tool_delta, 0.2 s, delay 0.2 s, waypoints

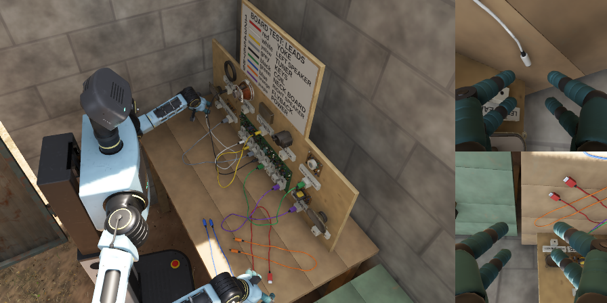R 98 1112 426, 48 82 31, -54 0 84, 50, tips 19 -33 131, 19 33 131, -19 33 131, -19 -33 131. L -128 1234 1383, 17 81 56, -96 0 29, 36, tips 18 26 131, 19 -26 131, -19 -26 131, -19 26 131. Base. Camera 1318, 0 75 66, 100 0 0

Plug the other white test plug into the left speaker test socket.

R500500500500500500501t500500501i500500500m500501500r500500500 L501500501500499499494t500495500i500504500m500505500r500495500 B500500500
